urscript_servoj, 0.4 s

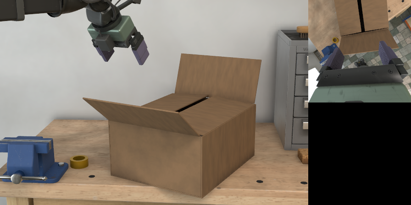R joints 40 65 69 10 -55 -17, 558 -388 380, 53 -26 -81, -44 -90 0, 94. Torso joints 938. Camera -601 -600 569, 96 12 -26, 12 -99 -2
servoj([0.6928, 0.065, 0.069, 0.1708, -0.9626, -0.2916])
rq_move(0)
set_torso([0.938])

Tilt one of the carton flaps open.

servoj([0.6918, 0.066, 0.070, 0.1656, -0.9734, -0.2881])
set_torso([0.896])
